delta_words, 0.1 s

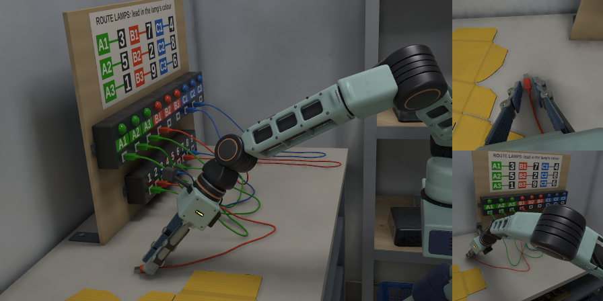R -188 545 955, -66 74 -9, -14 0 99, 27. Base. Camera 570, -2 32 95, 100 7 0

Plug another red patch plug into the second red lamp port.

R right 0 close 27
